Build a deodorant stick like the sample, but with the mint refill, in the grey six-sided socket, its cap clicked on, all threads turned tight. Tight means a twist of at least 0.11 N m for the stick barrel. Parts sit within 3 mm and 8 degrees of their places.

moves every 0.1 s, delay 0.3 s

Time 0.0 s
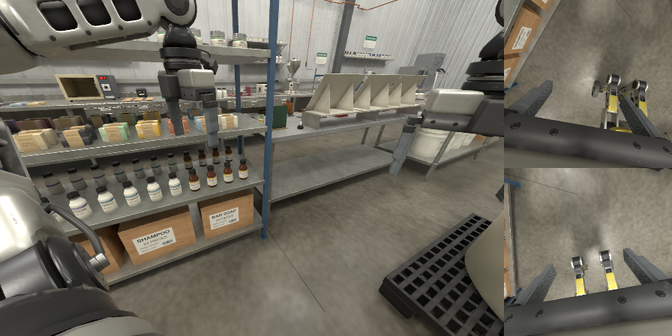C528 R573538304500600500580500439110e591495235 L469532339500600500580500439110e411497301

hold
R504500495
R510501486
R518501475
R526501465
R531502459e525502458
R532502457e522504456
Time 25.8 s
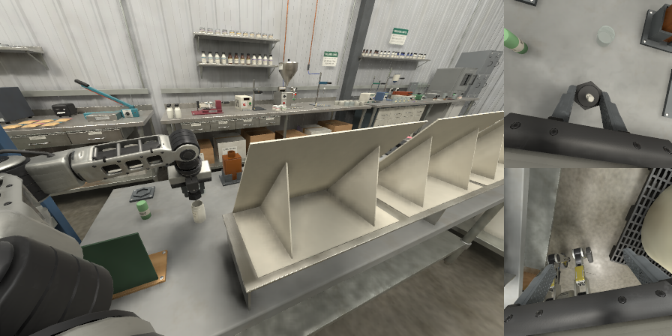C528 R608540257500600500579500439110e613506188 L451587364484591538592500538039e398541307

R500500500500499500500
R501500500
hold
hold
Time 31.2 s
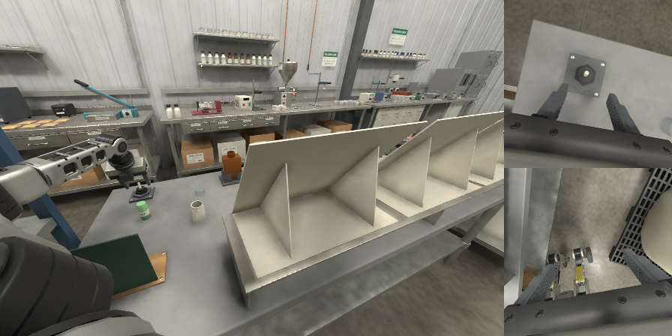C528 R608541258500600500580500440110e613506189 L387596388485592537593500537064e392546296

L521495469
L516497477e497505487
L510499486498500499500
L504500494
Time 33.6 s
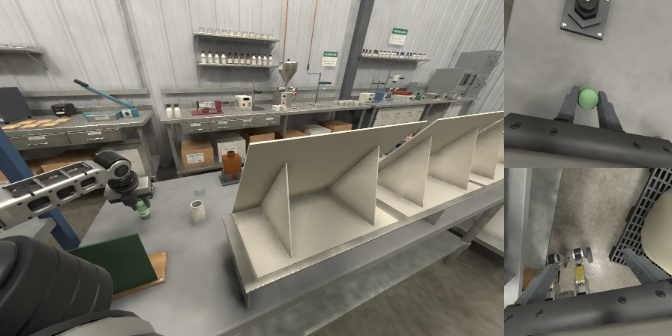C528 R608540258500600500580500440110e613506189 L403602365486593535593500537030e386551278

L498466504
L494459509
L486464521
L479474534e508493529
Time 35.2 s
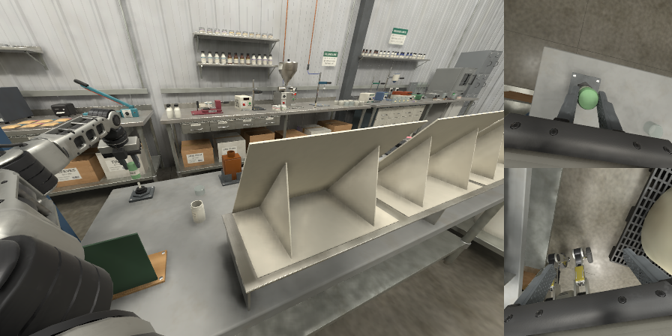C528 R608540258500600500580500440110e613506189 L381580398486593535593500537029e399539308

L500522499
L500523500
L500519500
L500514500
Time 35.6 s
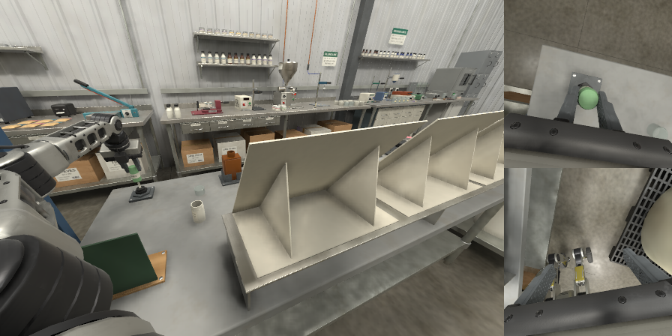C528 R608540258500600500580500440110e613506189 L381585398486593535593500537029e399540308

L500508500
hold
hold
L501501500500500500535
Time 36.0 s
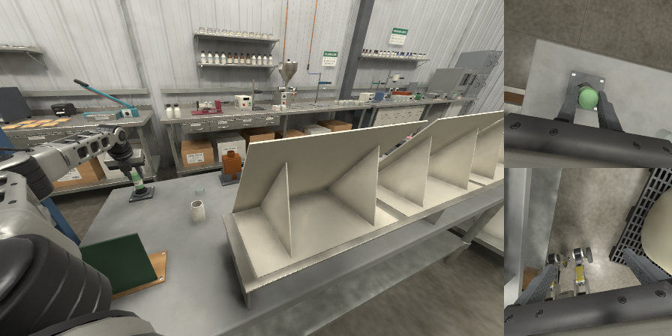C528 R608540258500600500580500440110e613506189 L381593398486593535593500537029e399540307

L501500500
hold
hold
L500498500
L500489500
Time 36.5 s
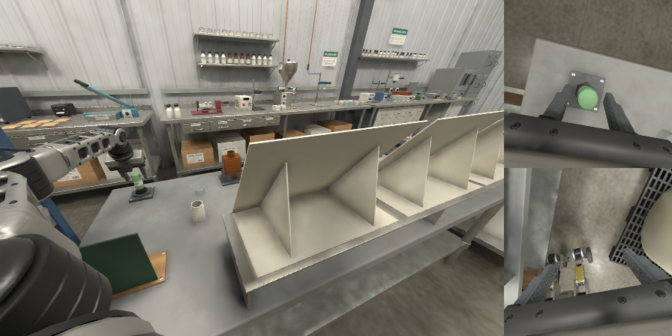C528 R608540258500600500580500440110e613506189 L381593398486593535593500537065e399540307

L503480498
L516477492501500501500
L531478485503500501500
L540486480504500501500e486509476
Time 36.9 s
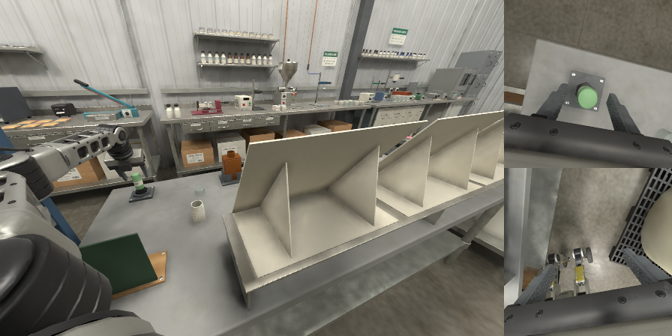C528 R608540258500600500580500440110e613506189 L381591398486593535593500537064e399540307

L545494478504500502500e489510481
L547499477504500501500
L547501476503500501500
L547502476503500501500
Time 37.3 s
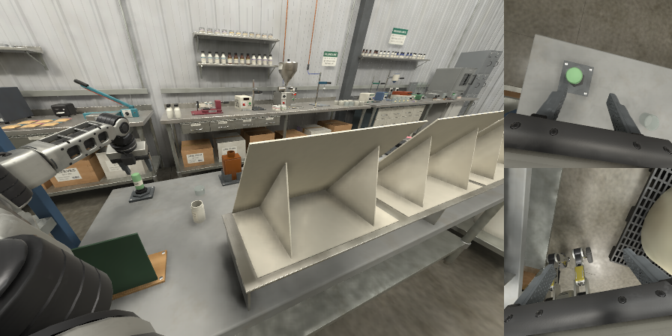C528 R608540258500600500580500440110e613506189 L392582392484591539593500537064e394542300

L548502477503500501500
L548501477504500501500
L548501477504500501500e504499507
L548501477503500501500e506500512
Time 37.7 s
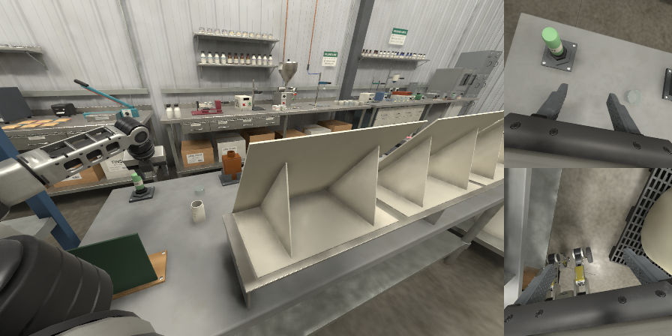C528 R608540258500600500580500440110e613506189 L413582382482588544593501537064e391544294

L547502477503500501500
L546506477503500501500
L542510479503500501500
L527516487503501501500
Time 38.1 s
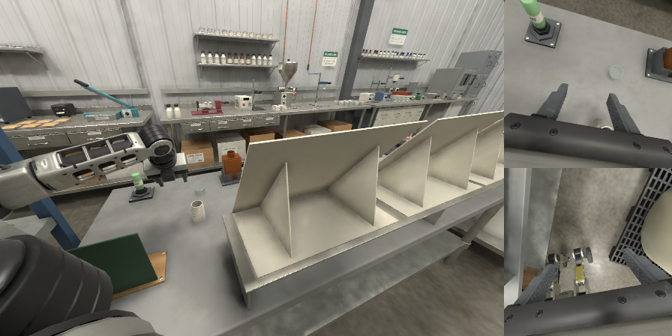C528 R608540258500600500580500440110e613506189 L434582372480585549593500537064e392543297

L511519495
L503513499501500500500
L501505500
hold
